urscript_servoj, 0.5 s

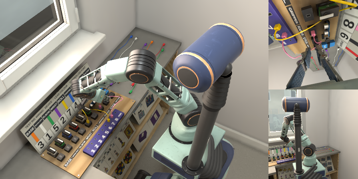R joints -54 32 -32 110 -22 55 121, 456 58 87, 9 -57 -81, 99 14 1, 20. Torso joints 215. Base. Camera -216 727 1187, 40 -54 -74, -81 -59 0
servoj([-0.9499, 0.5518, -0.5637, 1.9232, -0.3786, 0.9596, 2.1170])
rq_move(218)
set_torso([0.215])
set_base([0.000, 0.000, 0.0000])

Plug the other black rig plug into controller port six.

servoj([-0.9544, 0.4615, -0.5721, 1.8986, -0.4126, 1.0586, 2.0240])
rq_move(202)
